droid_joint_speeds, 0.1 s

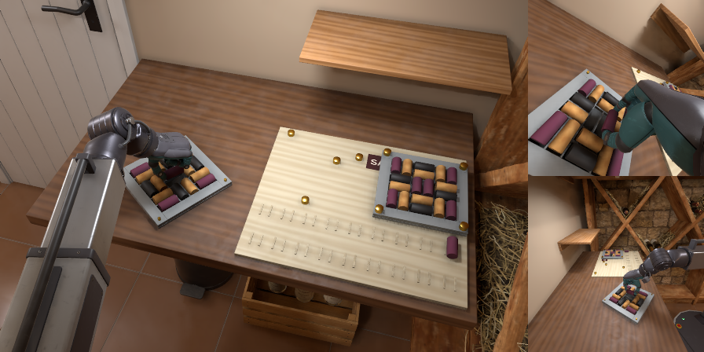R joints 1 93 157 -29 -69 54, 769 -83 915, 0 1 -100, 64 -77 0, 20, tips 15 17 122, 15 71 123, 7 32 70, -8 29 64, -17 31 56. Torso joints 584. Base. Camera 42 -300 1725, 66 1 -75, 1 -100 0

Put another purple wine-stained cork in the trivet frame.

[0.00, -0.05, 0.007, -0.01, 0.05, 0.03, 0.95, 0.000, 0.000, 0.000, 0.000, 0.000, 0.000, 0.000, 0.000, 0.000, 0.000, 0.000, 0.000, 0.000, 0.000, 0.000, 0.000, 0.000, 0.000, 0.00]
